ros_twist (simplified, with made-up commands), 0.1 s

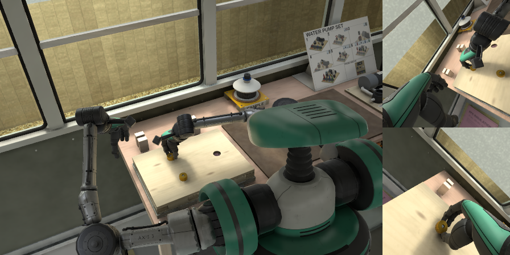R 542 208 70, 0 -1 -100, 98 21 0, 16, tips 8 30 123, 23 63 125, 6 59 123, -10 42 56, -22 42 51. L 470 389 230, 0 0 -100, -87 49 0, 70, tips 15 -4 124, 21 -89 126, 4 -90 125, -13 -90 122, -28 -92 108. Base. Camera -435 434 950, 76 -24 -60, -34 -94 -6

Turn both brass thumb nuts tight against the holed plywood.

right_twist: {linear: {x: 0.000, y: 0.000, z: 0.000}, angular: {x: 0.00, y: 0.00, z: 0.00}}
right_gripper: {position: 0.002}
right_thumb: {thumb_x: -0.100, thumb_y: -0.130, thumb_z: 0.030}
right_index: {index_x: 0.010, index_y: 0.070, index_z: 0.030}
right_middle: {middle_x: 0.000, middle_y: 0.000, middle_z: 0.000}
right_ring: {ring_x: 0.000, ring_y: 0.000, ring_z: 0.000}
right_little: {little_x: 0.000, little_y: 0.000, little_z: 0.000}
left_twist: {linear: {x: 0.000, y: 0.000, z: 0.000}, angular: {x: 0.00, y: 0.00, z: 0.00}}
left_gripper: {position: 0.071}
left_thumb: {thumb_x: 0.000, thumb_y: 0.000, thumb_z: 0.000}
left_index: {index_x: 0.000, index_y: 0.000, index_z: 0.000}
left_middle: {middle_x: 0.000, middle_y: 0.000, middle_z: 0.000}
left_ring: {ring_x: 0.000, ring_y: 0.000, ring_z: 0.000}
left_little: {little_x: 0.000, little_y: 0.000, little_z: 0.000}
cmd_vel: {linear: {x: 0.000, y: 0.000}, angular: {z: 0.00}}
